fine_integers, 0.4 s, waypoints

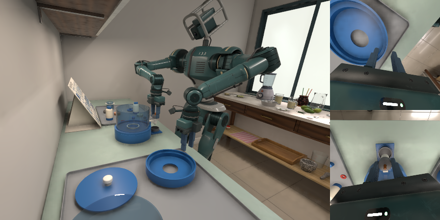R 411 7 106, 0 0 -100, -6 100 0, 33. L 476 341 85, 0 0 -100, -100 -8 0, 36. Base. Camera 920 743 407, -59 -75 -28, -79 60 6
41131,653,10599,957,-31394,4,3310,47620,34117,8527,-23081,21267,-11,3612,0,0,0

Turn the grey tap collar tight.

41139,684,10589,-11295,-29306,-2,0,47621,34112,8526,-23080,21268,-10,3612,-1,-1,1
